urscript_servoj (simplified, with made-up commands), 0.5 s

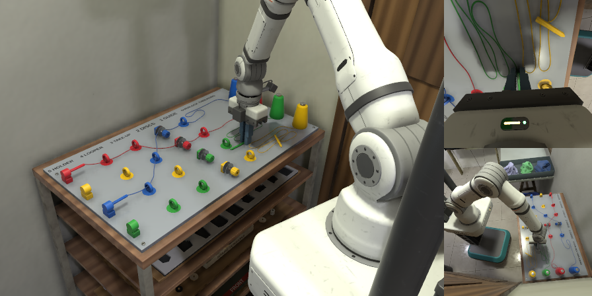R joints 10 46 105 0 29 69, 578 -94 14, 0 0 -100, -98 -18 0, 7. Torso joints 500. Base. Camera -237 520 649, 70 -46 -55, -53 -85 2
servoj([0.1802, 0.7973, 1.8332, 0.0024, 0.5109, 1.2052])
rq_move(238)
set_torso([0.500])
set_base([0.000, 0.000, 0.0000])

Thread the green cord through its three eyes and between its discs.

servoj([0.1804, 0.7721, 1.8382, 0.0027, 0.5302, 1.2049])
rq_move(255)
